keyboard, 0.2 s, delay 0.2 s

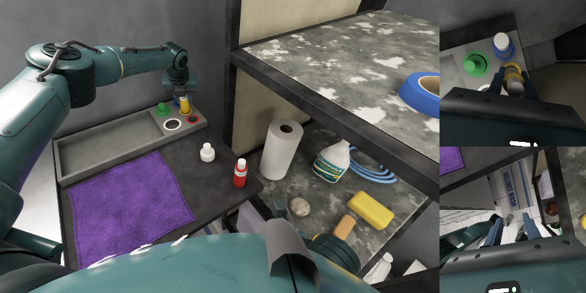R 87 504 127, -31 90 30, 86 13 50, 42. L -136 444 639, -3 94 34, 100 1 7, 33. Base. Head 15 48. Camera 1424, 0 74 67, 100 0 0

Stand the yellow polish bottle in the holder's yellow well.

L> f8 s1 x4
